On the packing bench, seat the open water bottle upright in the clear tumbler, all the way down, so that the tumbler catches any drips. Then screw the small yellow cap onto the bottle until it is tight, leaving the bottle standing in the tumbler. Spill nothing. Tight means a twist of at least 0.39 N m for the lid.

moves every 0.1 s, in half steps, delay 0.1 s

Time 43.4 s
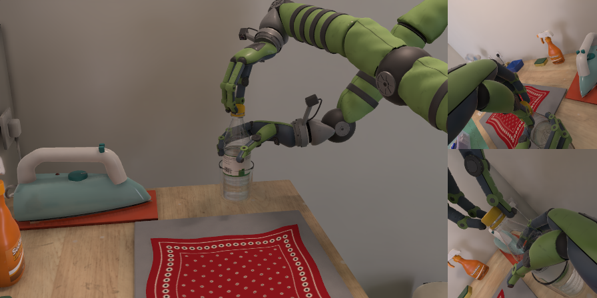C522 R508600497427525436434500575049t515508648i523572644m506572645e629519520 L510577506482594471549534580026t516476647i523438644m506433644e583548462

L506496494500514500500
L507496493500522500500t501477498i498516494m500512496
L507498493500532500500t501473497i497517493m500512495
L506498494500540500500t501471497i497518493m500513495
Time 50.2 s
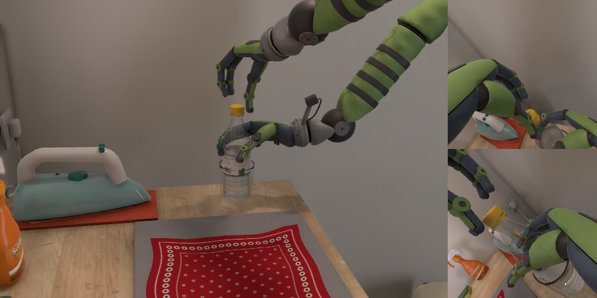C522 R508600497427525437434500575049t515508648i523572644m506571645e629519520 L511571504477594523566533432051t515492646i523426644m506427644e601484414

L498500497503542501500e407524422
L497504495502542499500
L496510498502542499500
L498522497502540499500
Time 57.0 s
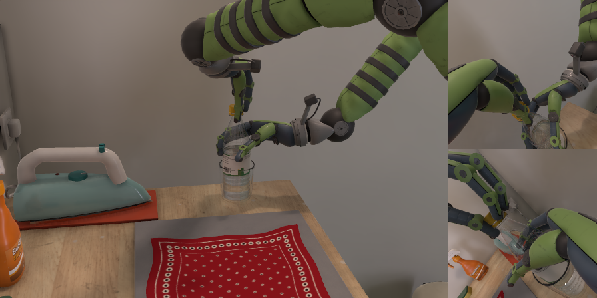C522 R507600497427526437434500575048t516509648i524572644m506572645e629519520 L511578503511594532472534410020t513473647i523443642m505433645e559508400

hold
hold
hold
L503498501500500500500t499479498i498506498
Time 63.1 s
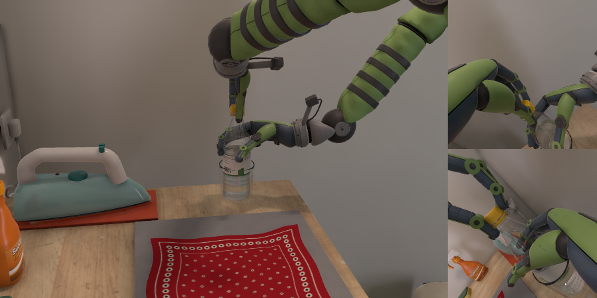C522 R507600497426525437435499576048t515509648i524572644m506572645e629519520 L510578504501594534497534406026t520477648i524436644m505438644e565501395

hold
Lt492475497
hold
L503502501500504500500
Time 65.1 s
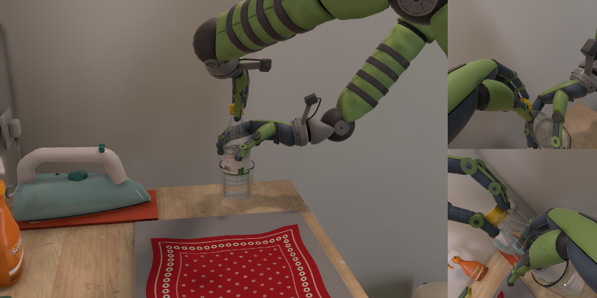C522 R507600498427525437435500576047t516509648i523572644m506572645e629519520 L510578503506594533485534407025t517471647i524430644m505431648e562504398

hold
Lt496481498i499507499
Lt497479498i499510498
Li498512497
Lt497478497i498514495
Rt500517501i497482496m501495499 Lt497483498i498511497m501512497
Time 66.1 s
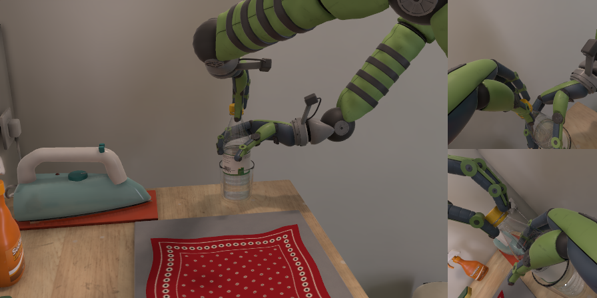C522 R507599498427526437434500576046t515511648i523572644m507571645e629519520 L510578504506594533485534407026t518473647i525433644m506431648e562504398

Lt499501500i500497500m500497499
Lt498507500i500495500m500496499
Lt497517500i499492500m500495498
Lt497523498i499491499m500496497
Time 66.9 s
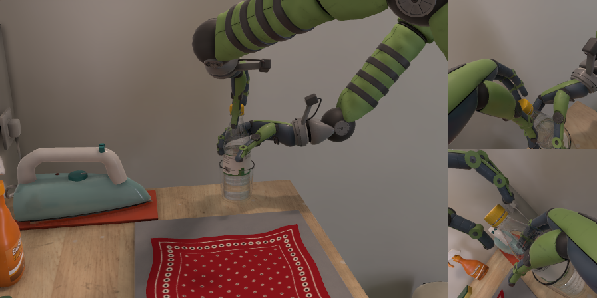C522 R507600497427526437434499575047t514510648i523572643m507571645e629519520 L510579504506594533485534407059t514497645i523422644m506425644e562504398

hold
L503496501t500499500
L504480502500496500500
L503464505500490500500
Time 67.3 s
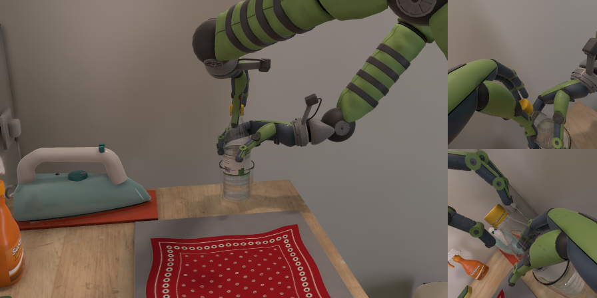C522 R507600497427526437434499575047t514510648i523572643m507571645e629519520 L510579504506594533485534407053t515493646i523426644m506425644e562504398

L508460504500478500500
Rt502517501i498482497 L508466502500466500500
L509472499500460500500
L509474496500458500500
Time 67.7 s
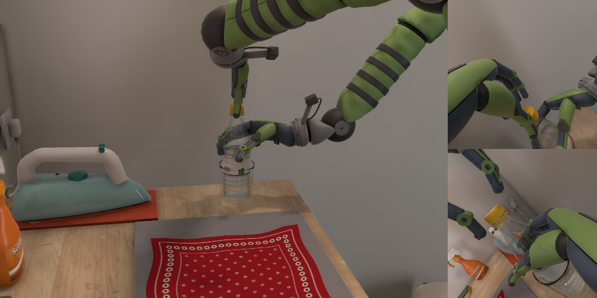C522 R507600497427526437434499575047t514510648i523572643m507571645e629519520 L510573504502594533495534406053t515493646i523426644m506425644e566500397

L508478497500462500500
L509480499500470500500
L504488499501482502500
L504494499
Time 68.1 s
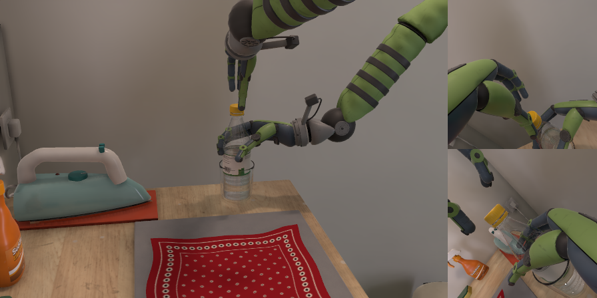C522 R508600497427526437434499575046t515511648i523573644m507571645e629519520 L511569504495594533517534407053t515493646i523426644m506425644e574493394

hold
hold
L501506502500498500500
L499514503500494500500
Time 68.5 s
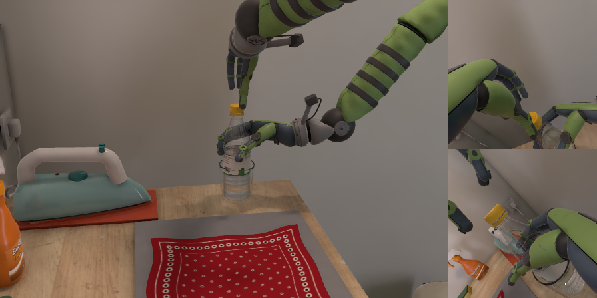C522 R507600497427526437434499575046t515511648i523573644m507571645e629519520 L511569504493594533520534408053t515493646i523426644m506425644e575492393

L499524503500492500500
L499526503500492500500
L498528501500492500500
L498528501498494501500
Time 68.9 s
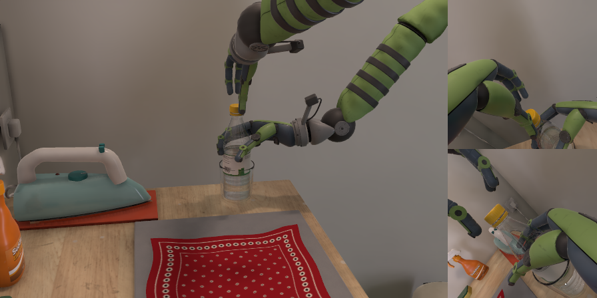C522 R507600497427526437434499575046t515511648i523573644m507571645e629519520 L510572505492594533524534409053t515493646i523426644m506425644e574493394

Rt503516500m499495498 L502526499
L503520498500498500500
hold
hold
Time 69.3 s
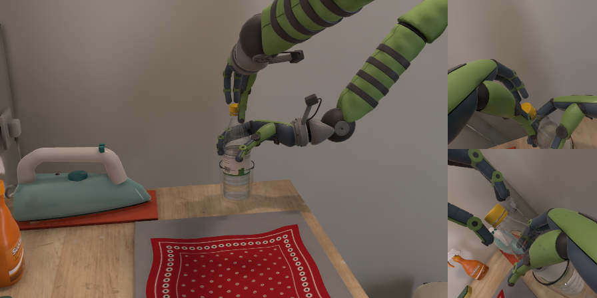C522 R507600497427526437434499575048t515509647i523573644m507571645e629519520 L510577505491594532527534410053t515493646i523426644m506425644e572494394

hold
Lt500497500i500503500m500503500
Lt500495501i500505500m500505500
Lt500495500i500505500m500505499
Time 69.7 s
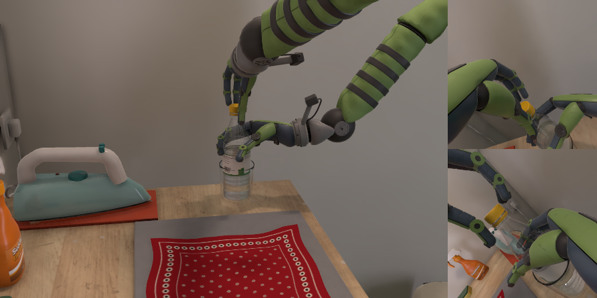C522 R507600497427526437434499575048t515509647i523573644m506571645e629519520 L510578504491594532527534410051t515493646i523426644m506426644e571495393

Lt500495500i500505500m500505500
Lt500496500i500505500m500505500
Lt500495500i500505500m501505500
Lt499500500i500505500m501505500
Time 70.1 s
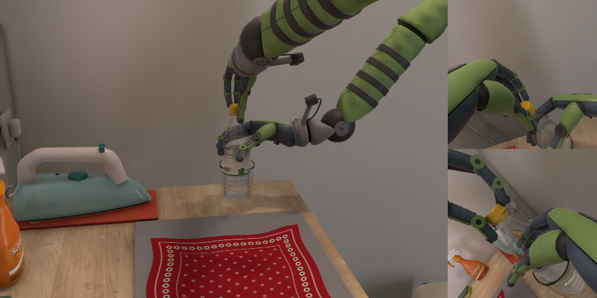C522 R507600497427526437434499575048t515509647i523573644m506571645e629519520 L510578504491594532527534410038t515486646i523433644m506433644e571495393

Lt500499500i499500500m500501500
Lt500489501i499506498m500503499
Lt501475501i498512496m499506497
Lt502467499i498518493m500510496
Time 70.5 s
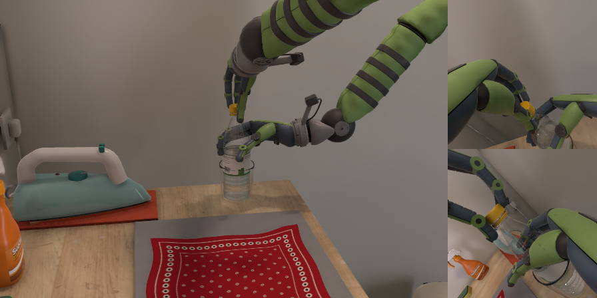C522 R507600497427526437434499575048t515509647i523573644m506571645e629519520 L510578504491594532527534410034t515484647i523435644m506435644e571495393

Rt502517501i498483496m499496498 Lt502472498i498518493
Lt502472498i498520493m500513495
L500498500500508500500i497520493
L500498500500516500500
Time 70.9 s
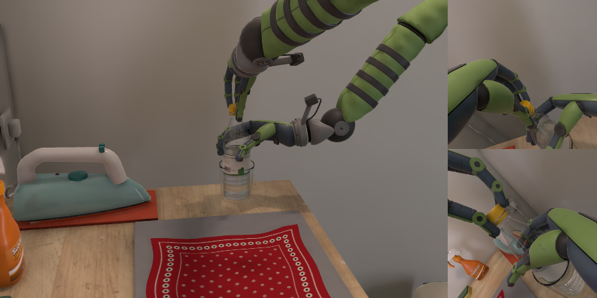C522 R507600497427526436434499575048t516509647i523573643m506571645e629519520 L510578504491594532527534410027t515478647i524436643m506435644e571495393

L497498499500520500500
L497498499500522500500
L497500499500522500500
L499500498501524502500
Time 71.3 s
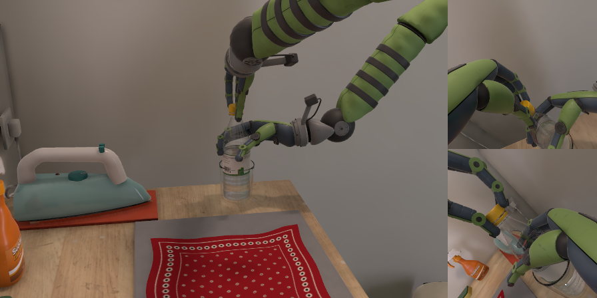C522 R507600497427525437434499575048t516509647i523573643m506572645e629519520 L509578504494594533518533407026t516478648i523436644m506436644e569497394

L499500498501522502500
L500500500500522500500
L498500501500520500500
Rt500517501i498482497 L500500500500520500500t496473497m500510495
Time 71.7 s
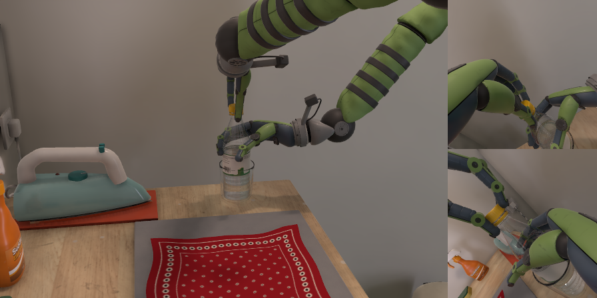C522 R507600497427525437435499576048t516509647i523573643m506572645e629519520 L509578504498594534505534406026t519477648i523436644m505437644e566499394

L500500500500518500500
L500500500500516500500
L500500500500516500500t494473498m501510496
L500500500500514500500
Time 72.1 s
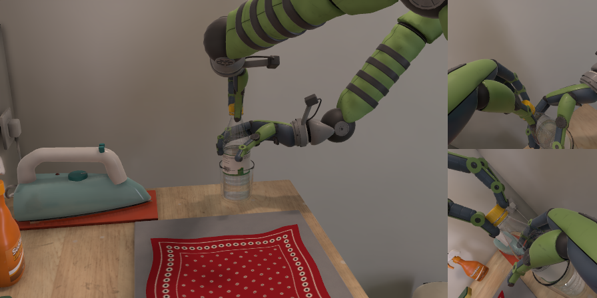C522 R507600497427525437435499576048t515509647i523573643m506572645e629519520 L509578504502594533496534406026t520477647i523436644m505437643e564502396

L500500500500514500500t493474498
L498500501500512500500
L498500501500510500500t492474497
L498500501500510500500
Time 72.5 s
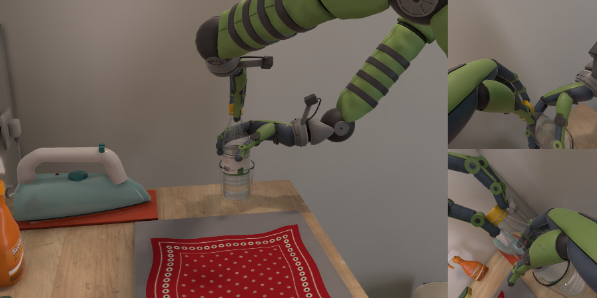C522 R507599497427526437435500576048t515510647i523573643m506572645e629519520 L509578505505594533489534407025t519477648i523437644m505436644e562504397

hold
hold
Lt491475498m501512495
hold
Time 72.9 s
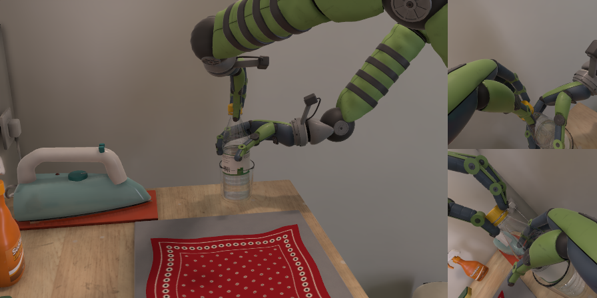C522 R507599498427526437435500576048t516510647i523574643m506572645e629519520 L509578505506594533485534407025t518477647i523437644m505436644e561505398

hold
hold
Lt491474497i498518493
hold
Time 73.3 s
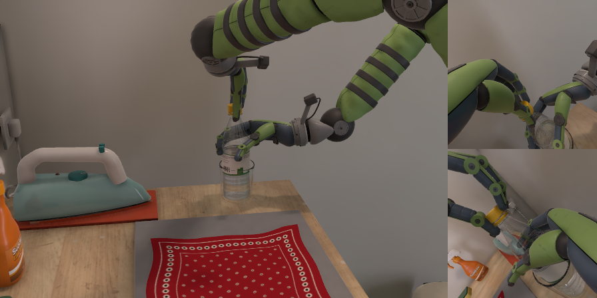C522 R507599498427526437435500576048t516510647i523574643m506572645e629519520 L509578505506594533486533407025t517477648i523438644m505436644e561505398

hold
hold
hold
L503498501500500500500t491474497i498517493
hold
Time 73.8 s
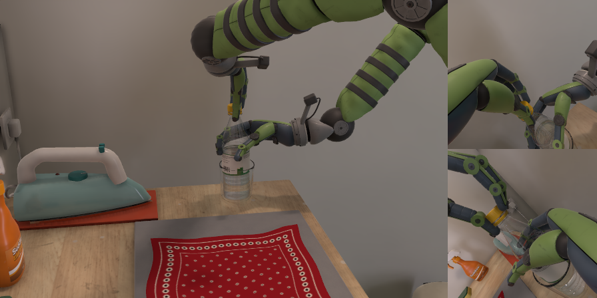C522 R507599498427526437435500576048t516510647i523574643m506572645e629519520 L509578505506594533486534407025t516477647i523438644m505435644e561505398

hold
hold
hold
Li497513495m501515493
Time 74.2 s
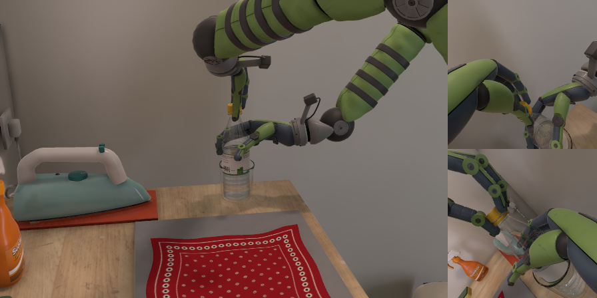C522 R507599498427526437435500576048t516510647i523574643m506572645e629519520 L510578505506594533486533407024t514476647i524441643m505434645e561505398

Lt495480498i498510496m501512495
Rt499516501i499482497 Lt498493500i499504499m501505499
R508502497500500500500 Lt500501500i501500500m500499500
Li500499500
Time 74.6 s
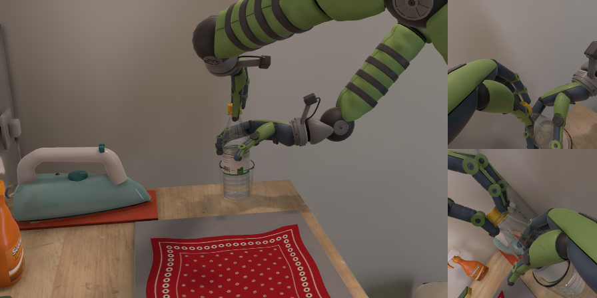C522 R507599498427526437435500576047t516510648i523574644m506572645e629519520 L509578505506594533486533407026t515477647i524440643m505434645e561505398

Lt498501500i500499499m500498499
Lt498501500i499498499m500498499
Lt498505500i500495500m500495500
Lt498511499i499490500m500493499
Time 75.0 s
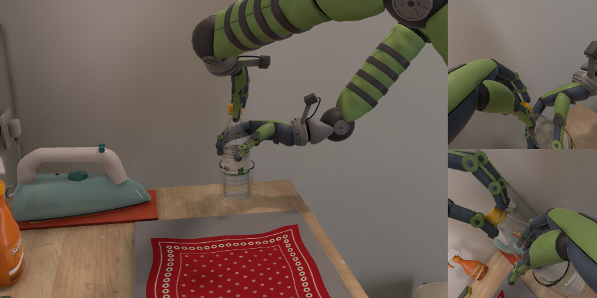C522 R507599497427526437434500575047t515511648i523574644m506572645e629519520 L509578505506594533485533407031t516480647i524437643m505431644e561505398

Ri498480496 Lt498512499i499489501m501496500
Lt499511499i499494501m501500500
Lt501503500i499499501m501502500
L503498501501490502500t501499500
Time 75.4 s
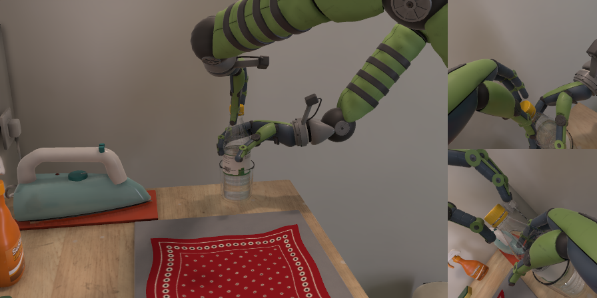C522 R507600497427526437435500576047t514510648i524573643m506572645e629519520 L509578505506594533486533407052t514494646i523426644m506427644e561505398

L503496501501478502500t501497500
L506494498501468502500i500501500
L506492498500464500500
L509494499500462500500t500499500
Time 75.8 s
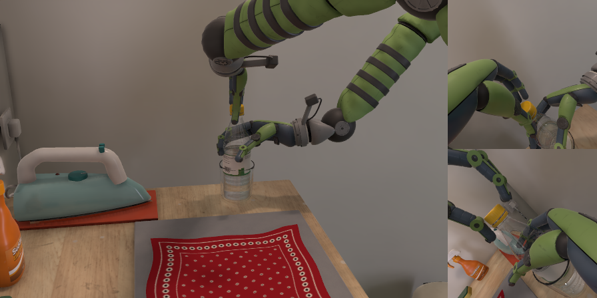C522 R508600497427526437435500576047t514510648i524573643m506572645e629519520 L509578505501594534498534406048t515491646i523428644m506428644e563502396

L507496500498464501500
L509496499498464501500
L506498498500466500500
L506496498501474502500
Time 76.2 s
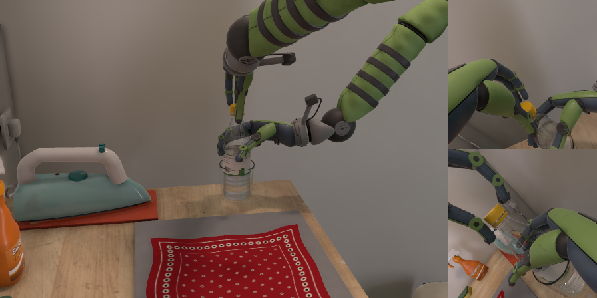C522 R507600497427526437435500576047t514510648i524573643m506572645e629519520 L509577505494594533519533408047t515490646i523428644m506428644e569497394

hold
hold
hold
hold
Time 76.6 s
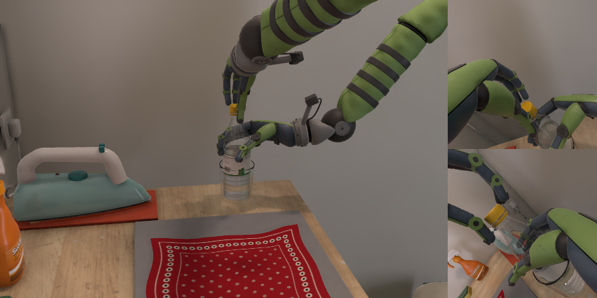C522 R507600497427526437435500576047t514510648i524573643m506572645e629519520 L509577504491594533527534410047t515490646i523428644m506428644e571495393

Lt500495500i500505500m500506500
Rt502516501m500495499
Lt500495501i500506500m500506500
Lt500495500i500506500m500506500
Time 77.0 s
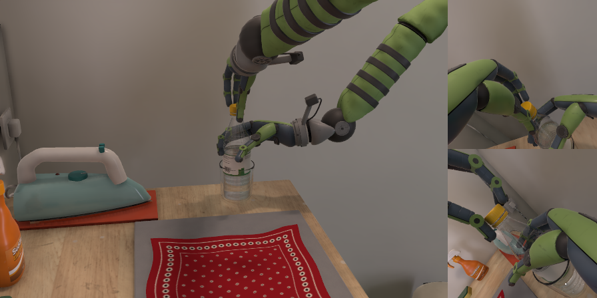C522 R507600497427526437435500576047t514510648i524572643m506571645e629519520 L509577504491594533527534410038t515486646i523433644m506433644e571495393

Lt500495500i500506500m500506500
Lt500501500i500501500m500506500
Lt500496501i499504499m500502499
Lt501483501i499511496m500505497
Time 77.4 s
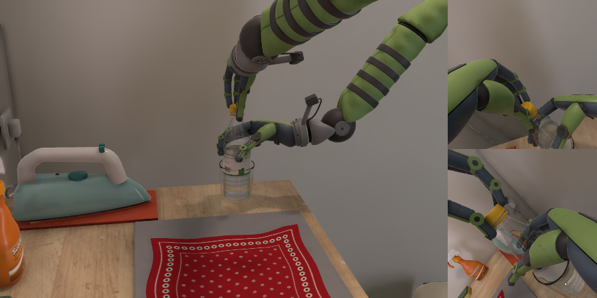C522 R508600497427526437435500576046t515510648i524572643m506571645e629519520 L509577504490594533527534410033t515485647i523436644m506438645e571495393

Lt501470500i498517494m500507496
Lt502468498i498519492m500509495
Lt502469498i497520492m500511495
hold
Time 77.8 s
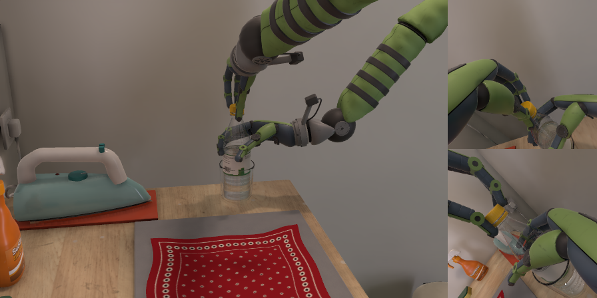C522 R507600497427526437435500576046t515510648i524572643m506571645e629519520 L509577504491594533527534410027t515479648i524437644m506438644e571495393

L503498501500504500500t502471498
L501498502500512500500i497521492
L500500500500518500500
L500500500500522500500
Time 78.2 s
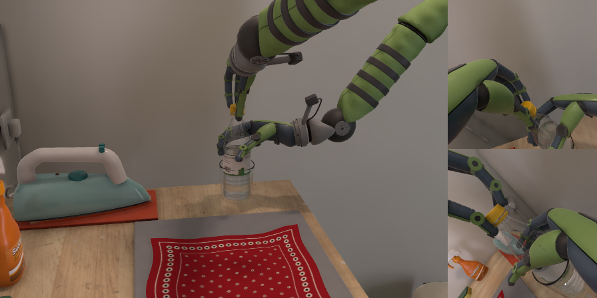C522 R508600498427526437435500576046t515510648i524572643m506571645e629519520 L509577505492594533524534409027t515479648i524436644m506438644e571495393

L500500500500522500500
L500500500500524500500
L500500500500524500500
L500500500500522500500
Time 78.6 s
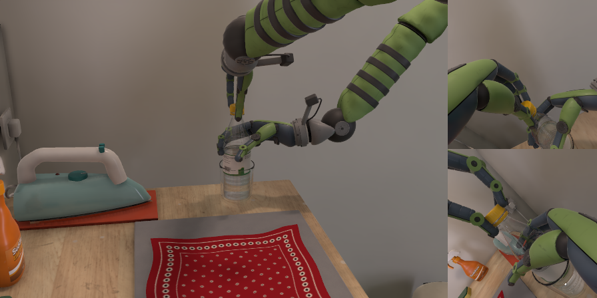C522 R507600498426526437435500576046t515510648i524572643m506571645e629519520 L509577505496594533511534406027t517479648i524436644m506438644e568498393

L500502500500520500500
L500502500500520500500t497472498
L500502500500520500500
L500502500500518500500
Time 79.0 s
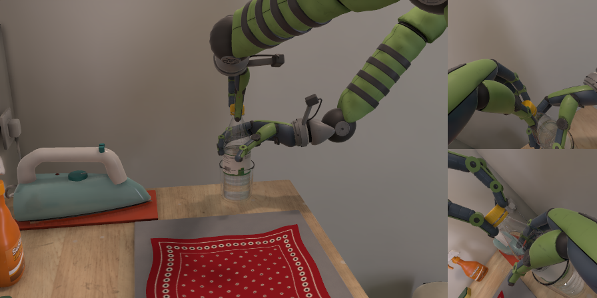C522 R508600497426525437435500576047t515510648i524572643m506571645e629519520 L509577504500594533500533406026t519479648i524436644m506439643e565501395

L503502501500516500500t495472497m500509496
L503502501502514499500
L503502501502512499500
L503502501
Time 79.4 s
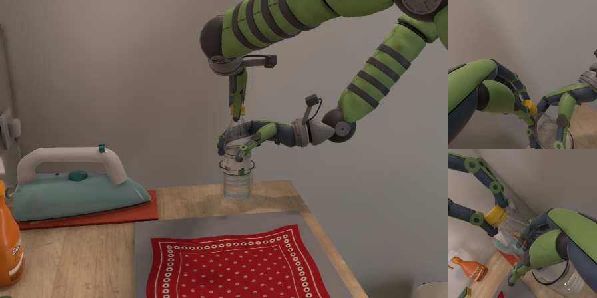C522 R508600497426525438435499576047t515510648i524572643m506571645e629518520 L509577504503594533492533406026t517478647i524435645m505439643e563503396

hold
hold
Rt502517500i497482496 L503502501500506500500
L503502501500510500500t495473498i497523491m501508497
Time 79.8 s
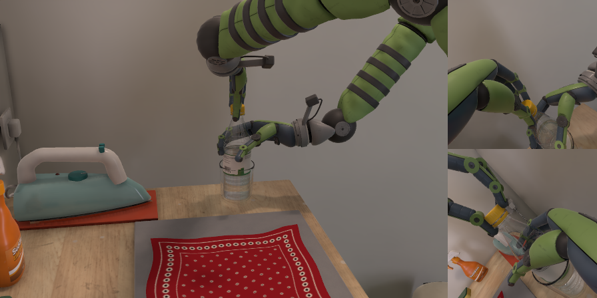C522 R508600498426525438435499576047t515510648i524572643m506571645e629518520 L509577504504594534491534406026t517478647i524435645m505439643e562504396

L503504501500512500500
L503504501498512501500
Rt503518502i498483497 L503504501498512501500
hold
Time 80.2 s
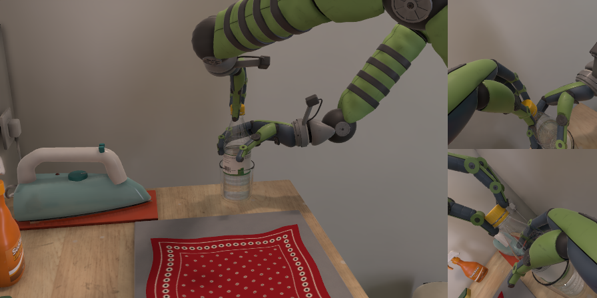C522 R507600498426525438436499577049t515508647i523572643m506571645e629518520 L509578505506594533486534407026t517478647i524435645m506439643e561505397

L504504499500508500500t494474498
hold
hold
hold
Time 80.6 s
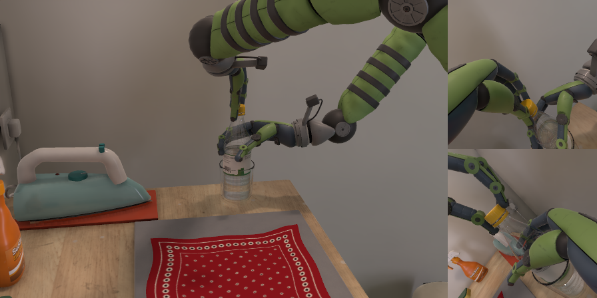C522 R508600497426525438436499577047t516510648i523572643m506571645e629518519 L509578505506594533483534407025t514477647i524435645m506439643e560506397

Lt500475498i497524490m500513495
Lm500514493
Rt501517500 L506502501
hold
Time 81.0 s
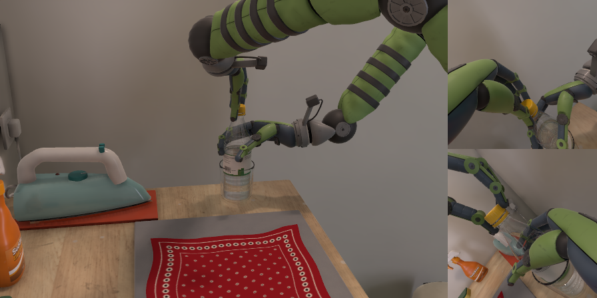C522 R508600497426525438436499576047t516510648i523572643m506571645e629518519 L509578505506594533483534407025t515478647i524435645m506441642e560506397

Lm500512494
hold
hold
hold
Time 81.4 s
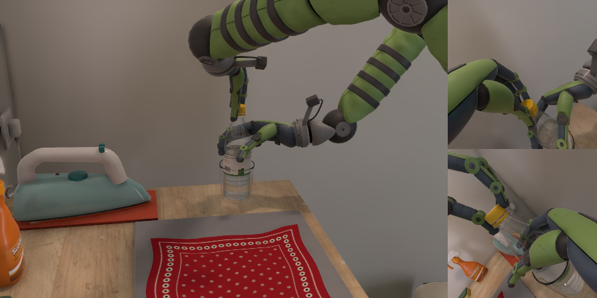C522 R508600497426525438436499576048t515508647i523572643m506571645e629518520 L509578505506594533483534407025t515478647i524435645m506441642e560506397

hold
Lt499487500i498512496m500506497
Lt499500500i500501500m500501500
Lt500501500i500499500m500499500
Lt500501500i500498500m500499500
Lt500501500i500498499m500498499
Lt500502500i500498500m500498500
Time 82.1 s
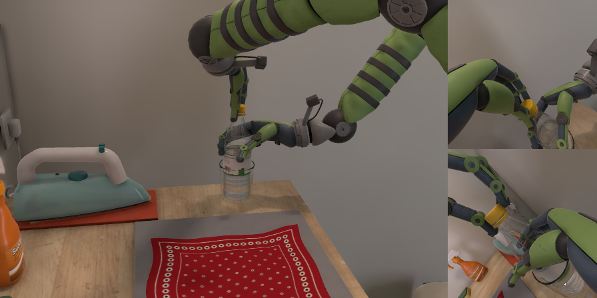C522 R508600497426525438435499576048t514508647i523572643m506571645e629518520 L509578505507594533482534408030t515481647i524433645m506439643e560507398

Lt500508499i500494499m500491500
Lt500510499i499495499m501489501
Lt500509499i499498499m501490501
L502498499t500504500i499501500m500497501
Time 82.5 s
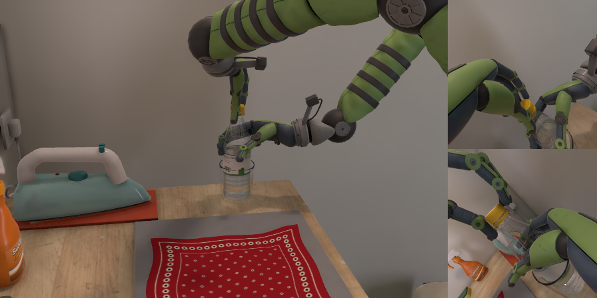C522 R508600497426525437435499576048t515509647i523572643m506571645e629519520 L509578505507594533482534408043t515488646i524428644m506431643e560507398

Lt500499500m500501500
L503496498i500501500
L504496499
hold
